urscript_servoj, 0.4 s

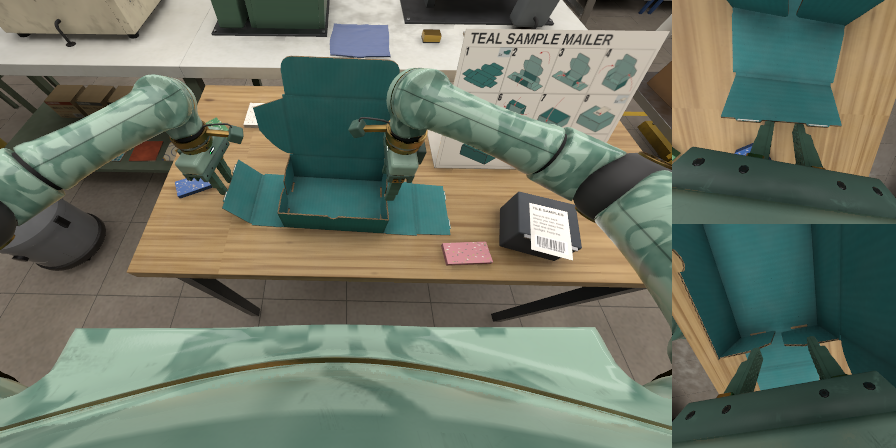R joints 67 29 -71 98 104 -117 14, 464 -118 936, 2 2 -100, 100 -1 2, 63. L joints 62 46 -66 91 108 -106 -27, 481 259 906, -6 -10 -99, -98 19 4, 26. Torso joints 371. Base. Head 0 62. Camera 117 1 1388, 47 0 -88, 0 -100 0
servoj([1.1643, 0.5048, -1.2465, 1.7145, 1.8222, -2.0454, 0.2396]) # right
rq_move(110) # right
servoj([1.0810, 0.7953, -1.1560, 1.5810, 1.8797, -1.8535, -0.4734]) # left
rq_move(194) # left
set_torso([0.371])
set_base([0.000, 0.000, 0.0000])
set_head([-0.0020, 1.0813])

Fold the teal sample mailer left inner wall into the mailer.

servoj([1.1473, 0.4983, -1.2479, 1.6872, 1.8108, -2.0363, 0.2167]) # right
rq_move(107) # right
servoj([0.8949, 0.8648, -0.9921, 1.6769, 1.7581, -1.5545, -0.9855]) # left
set_base([0.000, 0.000, 0.0003])
set_head([-0.0043, 1.0797])
